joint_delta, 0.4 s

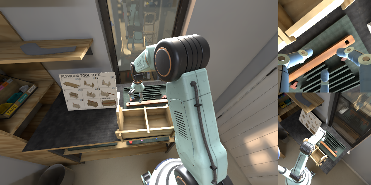R joints -1 28 95 2 54 -10, 500 14 137, -7 3 -100, 98 16 -6, 56, tips 0 -36 147, 31 18 146, -31 18 146. Torso joints 302. Base. Camera 46 180 696, 65 -25 -72, -37 -93 0

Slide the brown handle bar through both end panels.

R497546464486456679501t500500499i500500500m500501500 B500500500
